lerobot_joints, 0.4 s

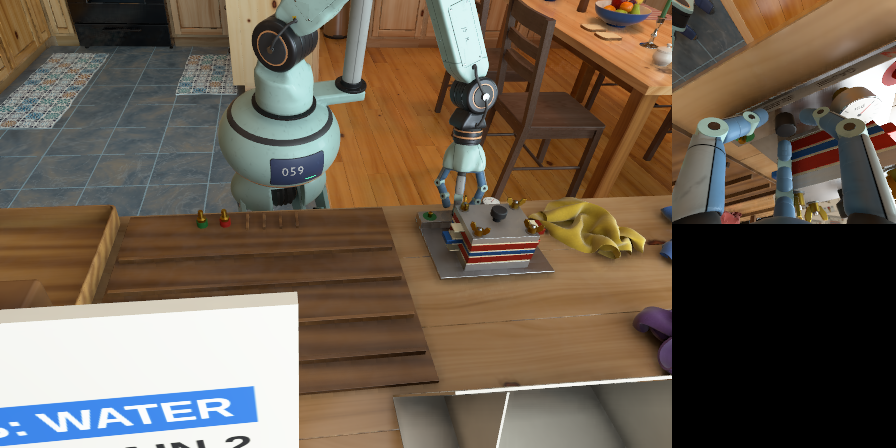R joints -42 33 116 -47 24 65, 370 281 53, 25 -7 -97, 92 34 21, 42, tips 0 -29 147, 25 14 147, -25 15 147. Torso joints 278. Base. Camera 1040 -329 681, -70 32 -63, 38 92 5
{"j1.pos": -41.7, "j2.pos": 33.1, "j3.pos": 115.7, "j4.pos": -47.0, "j5.pos": 24.2, "j6.pos": 64.9, "grip.pos": 30, "thumb_x.pos": 0.0, "thumb_y.pos": -29.3, "thumb_z.pos": 146.6, "index_x.pos": 25.0, "index_y.pos": 14.3, "index_z.pos": 147.1, "middle_x.pos": -24.8, "middle_y.pos": 15.1, "middle_z.pos": 146.7, "t1.pos": 278.5, "forward.pos": 0.0, "left.pos": 0.0, "turn_left.pos": 0.0}

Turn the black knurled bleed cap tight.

{"j1.pos": -41.5, "j2.pos": 33.0, "j3.pos": 115.7, "j4.pos": -46.3, "j5.pos": 24.0, "j6.pos": 12.0, "grip.pos": 29, "thumb_x.pos": 0.0, "thumb_y.pos": -29.4, "thumb_z.pos": 146.9, "index_x.pos": 24.7, "index_y.pos": 14.0, "index_z.pos": 147.0, "middle_x.pos": -25.5, "middle_y.pos": 15.4, "middle_z.pos": 145.9, "t1.pos": 278.5, "forward.pos": -0.1, "left.pos": 0.1, "turn_left.pos": 0.0}
